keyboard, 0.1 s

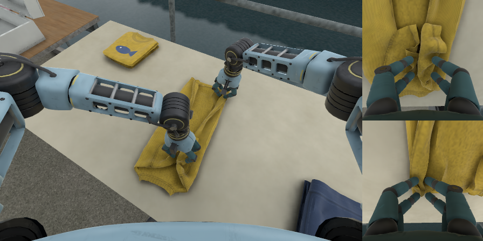R 179 547 495, 1 98 17, -93 -6 37, 10, tips 19 -14 130, 19 12 130, -19 13 130, -19 -13 130. L 4 534 215, 8 100 -4, 92 -9 -39, 34, tips 19 25 131, 19 -25 131, -19 -25 131, -19 26 131. Base. Head 0 57. Camera 573, 0 84 54, 100 0 0

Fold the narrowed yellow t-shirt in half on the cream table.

R> r1 L> d2 r3 w1 j1 x1
